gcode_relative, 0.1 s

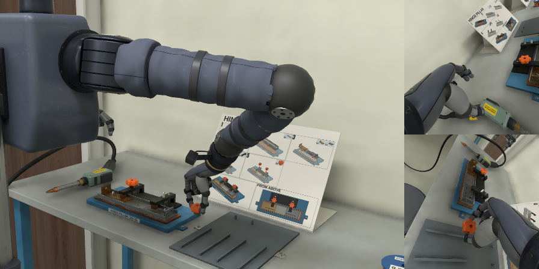R 370 -188 84, 0 0 -100, 19 98 0, 20, tips 16 22 124, 15 68 125, 7 45 62, -10 43 56, -22 42 51. L 447 347 169, 10 -27 -96, -78 57 -24, 74, tips 15 -2 125, 23 -91 125, 7 -91 125, -10 -40 66, -22 -39 59. Base. Camera -451 -894 535, 74 63 -23, 65 -76 3

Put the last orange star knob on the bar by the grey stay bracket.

T1 G91 G1 X6.2 Y21.5 Z3.0 A-0.1 B0.0 C1.6 S4.6
T2 G91 G1 X0.0 Y0.0 Z0.0 A0.0 B0.0 C0.0 S74.2
